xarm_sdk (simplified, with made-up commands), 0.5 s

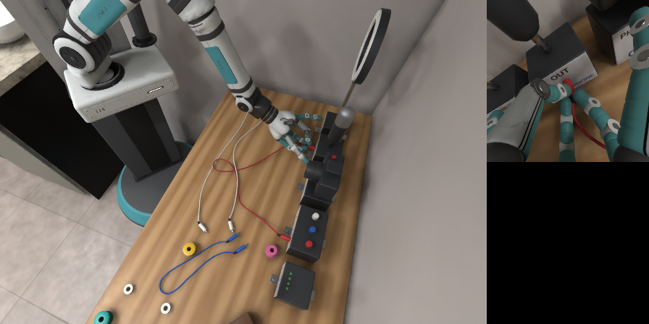R 554 499 53, 71 51 -49, -36 -35 -87, 8, tips 0 -7 144, 100 -33 139, 10 11 147, -10 10 146, -100 -32 139. Camera 868 65 719, -46 27 -85, 51 86 -1
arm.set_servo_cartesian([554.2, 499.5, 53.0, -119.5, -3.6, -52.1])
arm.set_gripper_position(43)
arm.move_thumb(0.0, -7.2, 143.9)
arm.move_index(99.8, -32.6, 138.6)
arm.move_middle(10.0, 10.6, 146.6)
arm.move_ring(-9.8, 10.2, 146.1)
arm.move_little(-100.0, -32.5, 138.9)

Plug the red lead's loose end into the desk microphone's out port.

arm.set_servo_cartesian([563.9, 508.2, 57.9, -118.5, -3.9, -51.7])
arm.set_gripper_position(0)
arm.move_thumb(0.0, -7.1, 143.9)
arm.move_index(100.0, -32.7, 138.4)
arm.move_middle(4.8, 6.5, 144.0)
arm.move_ring(-5.5, 7.3, 144.0)
arm.move_little(-99.5, -32.8, 138.8)
